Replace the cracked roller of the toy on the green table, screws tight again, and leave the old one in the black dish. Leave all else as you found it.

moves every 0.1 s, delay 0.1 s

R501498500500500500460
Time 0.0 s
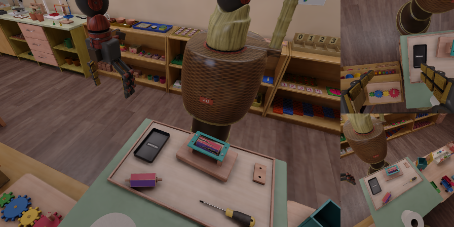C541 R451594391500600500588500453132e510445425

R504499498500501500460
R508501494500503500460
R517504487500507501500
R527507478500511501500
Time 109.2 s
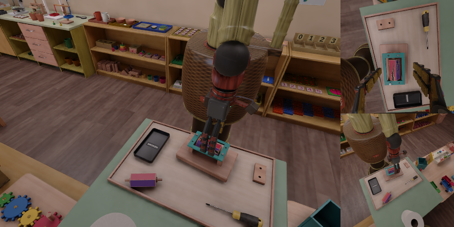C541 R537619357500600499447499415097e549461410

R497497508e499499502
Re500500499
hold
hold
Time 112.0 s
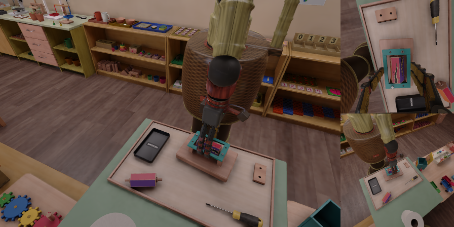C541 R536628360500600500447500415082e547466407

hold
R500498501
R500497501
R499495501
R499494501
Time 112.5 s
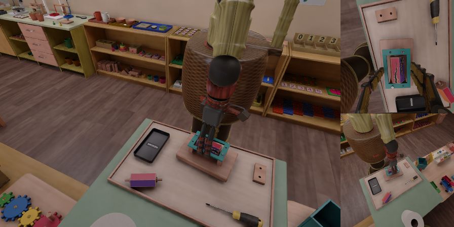C541 R536628360500600500447500415081e547466407

hold
R500499501
hold
hold
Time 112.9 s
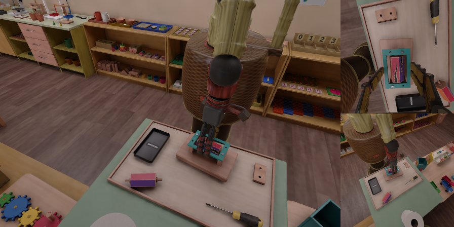C541 R536628360500600501447500415081e547466407

hold
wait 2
R500497501
R500496501
R500499501
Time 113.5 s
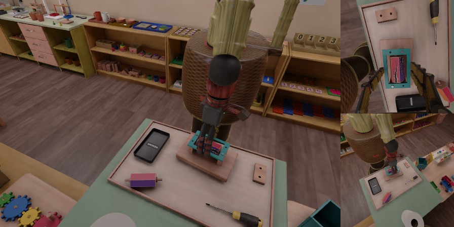C541 R535628360500600500447500415081e547466407

hold
hold
hold
hold
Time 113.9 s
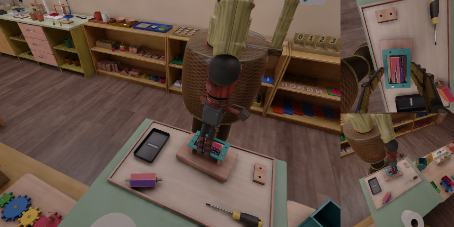C541 R536628360500600500447500415081e547466407

hold
R500497501
R500496501
R500496501
R499495501
hold
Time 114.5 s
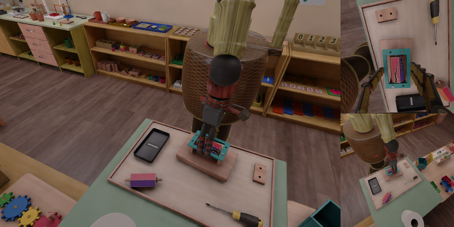C541 R536628360500600501447501415081e547466407

hold
hold
R500498501
R500500501
R500501501
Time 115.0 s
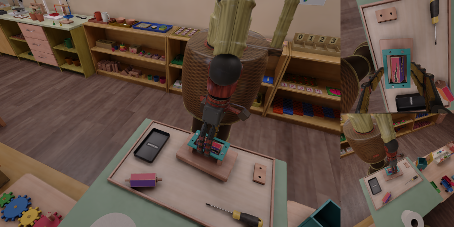C541 R535627360500600501447500415081e547465407

R500501501499500500513
hold
R500500501
hold
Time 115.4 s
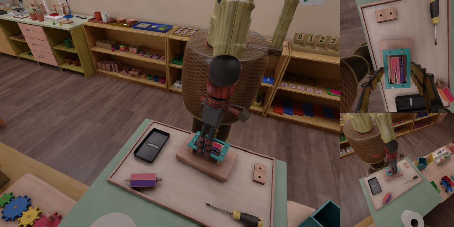C541 R536628360500600500447500415081e547466407

hold
hold
hold
hold
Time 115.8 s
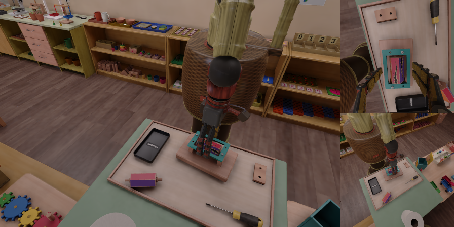C541 R536629360500600500447500415095e547466406

hold
hold
R500488501
R500478499500500500460
R505474487500499500460
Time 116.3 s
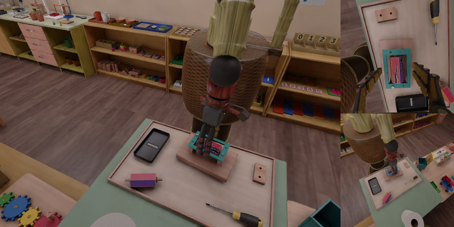C541 R536627360500600500447500415095e547465407

R511479472500498500460
R517489456501496500500
R521497446501495500460
R523501443500495500500
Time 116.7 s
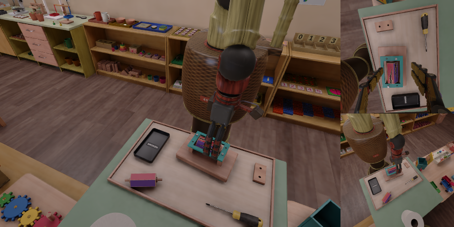C541 R540619349499600500450500414083e550463405

R523502443500495501500
R523506446499495501500
R522512447499495500500
R520518451499496500500
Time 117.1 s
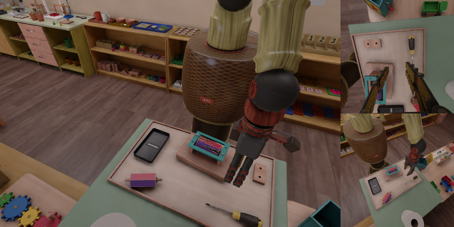C541 R550621325497600502456501410050e555471390

R517520457499496500500
R512516470
R507508482
R503502492498499500500
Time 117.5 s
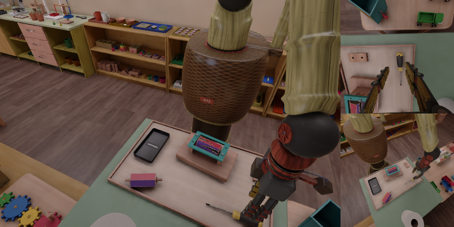C541 R557629307497600503461501408050e559482376

R500499499
hold
hold
hold
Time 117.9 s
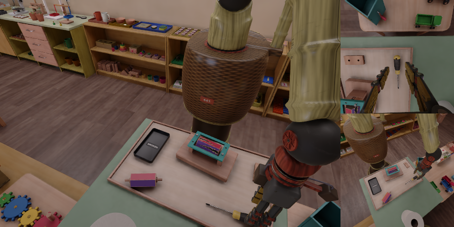C541 R558630304497600501462500408050e559484375

hold
hold
R500508502
R500519502500501499500
R500528502
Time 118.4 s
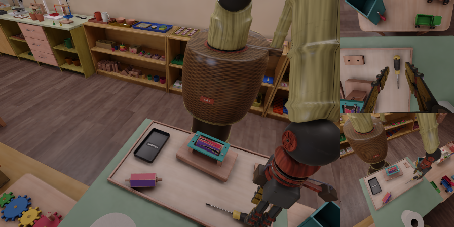C541 R558631304497600501462500408050e559485375

R499528500500500500500
R500522502
R500512501
R500503501
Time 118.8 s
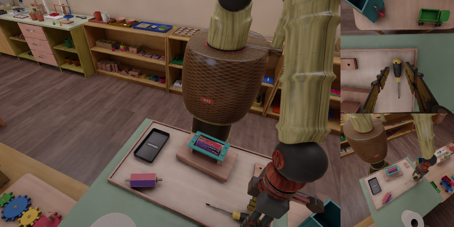C541 R558643305497600502461501408050e559493370

hold
hold
R500498501500500500460
R500498501500500500460
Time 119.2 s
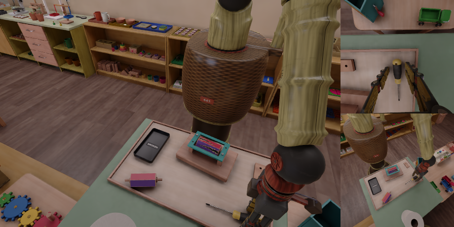C541 R558645305497600502461501408050e559494370

R500498501500500500460
hold
hold
R499498501500500500460
R499498501500500500460
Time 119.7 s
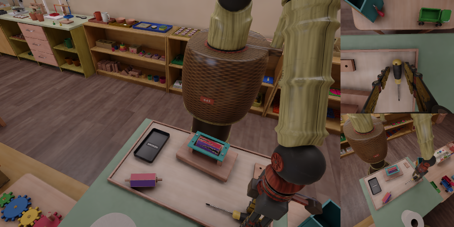C541 R558645304497600502461501408043e559494370

R500498501499500500465
hold
hold
Re499508499
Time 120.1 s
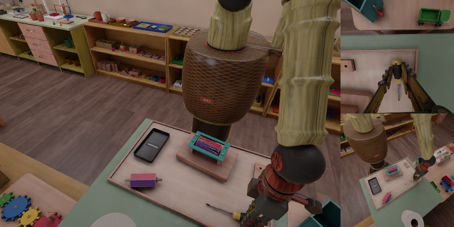C541 R558645304497600501461500408025e559494370

hold
hold
hold
R500489502500500499500
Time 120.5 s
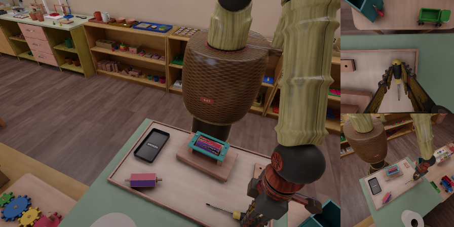C541 R558645305497600501461500408025e559494370

R501479503499501498509
R508467508496502492500
R515462516493504484500e489471527
R519460520491505479500e485473536
